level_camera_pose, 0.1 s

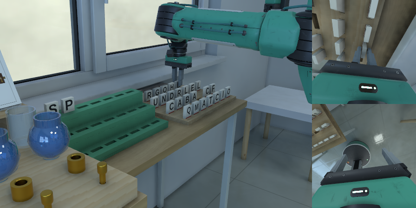R 501 104 1351, 0 100 0, 78 0 63, 110. L 102 351 1342, 0 100 0, -79 0 61, 19. Base. Camera 369, 1 32 95, 100 -2 0
R625526588500600500578500563110 L526588586500600500421500561019 B500500500

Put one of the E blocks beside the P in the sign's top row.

L526588585500600500421500562000
